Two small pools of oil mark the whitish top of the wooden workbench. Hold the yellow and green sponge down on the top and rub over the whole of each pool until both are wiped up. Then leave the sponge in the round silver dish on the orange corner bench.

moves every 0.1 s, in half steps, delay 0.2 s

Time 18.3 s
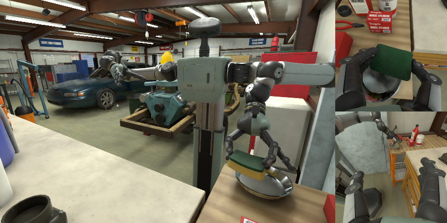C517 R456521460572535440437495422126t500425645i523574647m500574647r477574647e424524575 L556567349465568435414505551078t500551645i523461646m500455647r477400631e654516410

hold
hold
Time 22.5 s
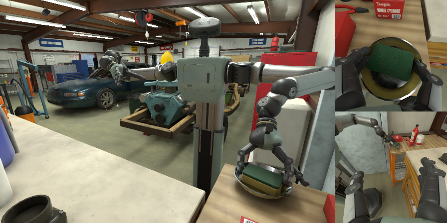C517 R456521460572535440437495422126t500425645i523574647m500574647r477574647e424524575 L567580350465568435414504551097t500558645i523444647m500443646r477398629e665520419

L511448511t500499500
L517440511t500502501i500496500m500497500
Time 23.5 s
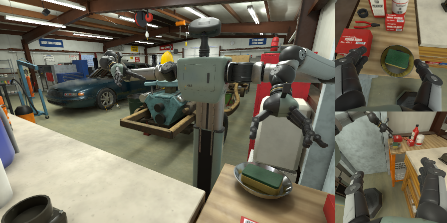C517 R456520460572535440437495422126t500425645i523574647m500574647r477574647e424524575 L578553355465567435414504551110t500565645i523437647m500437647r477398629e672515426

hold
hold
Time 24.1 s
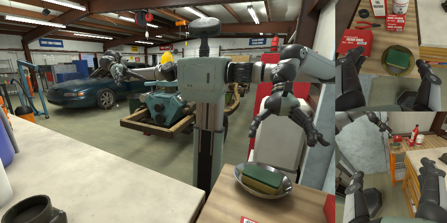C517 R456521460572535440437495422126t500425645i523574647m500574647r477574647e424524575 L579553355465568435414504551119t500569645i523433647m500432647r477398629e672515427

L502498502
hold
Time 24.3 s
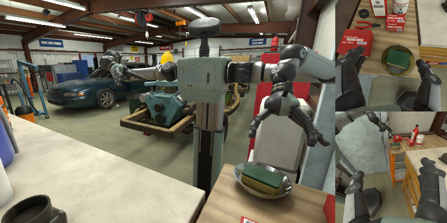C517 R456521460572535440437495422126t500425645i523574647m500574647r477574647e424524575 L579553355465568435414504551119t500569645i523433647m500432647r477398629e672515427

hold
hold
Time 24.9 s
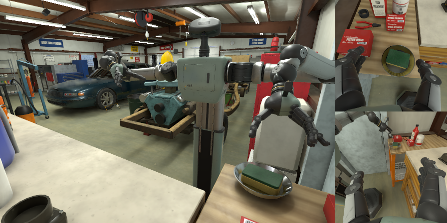C517 R456521460572535440437495422126t500425645i523574647m500574647r477574647e424524575 L579553355465568435414504551119t500569645i523433647m500432647r477398629e672515427

hold
hold
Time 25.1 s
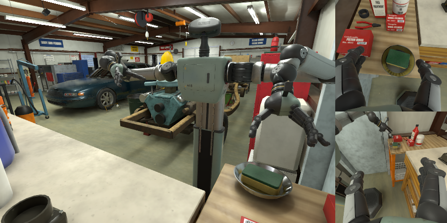C517 R456521460572535440437495422126t500425645i523574647m500574647r477574647e424524575 L579553355465568435414504551119t500569645i523433647m500432647r477398629e672515427

hold
hold
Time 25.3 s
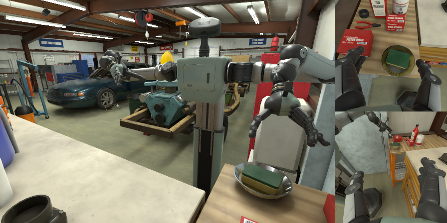C517 R456521460572535440437495422126t500425645i523574647m500574647r477574647e424524575 L579553355465568435414504551119t500569645i523433647m500432647r477398629e672515427

hold
hold
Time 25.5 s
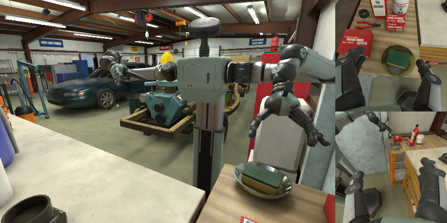C517 R456521460572535440437495422126t500425645i523574647m500574647r477574647e424524575 L579553355465568435414504551119t500569645i523433647m500432647r477398629e672515427

done
